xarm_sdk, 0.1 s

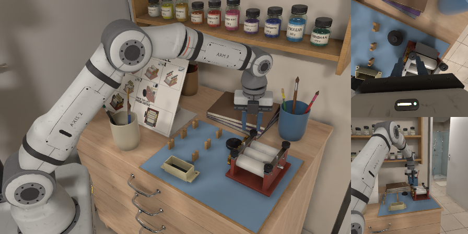R 703 77 136, 2 1 -100, 88 -47 1, 32. Camera 295 -613 722, 19 80 -57, 96 -27 -7
arm.set_servo_cartesian([703.5, 77.3, 136.4, 179.3, -0.8, 61.8])
arm.set_gripper_position(249)

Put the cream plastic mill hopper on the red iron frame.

arm.set_servo_cartesian([664.1, 77.3, 151.5, 178.8, -3.2, 58.3])
arm.set_gripper_position(544)
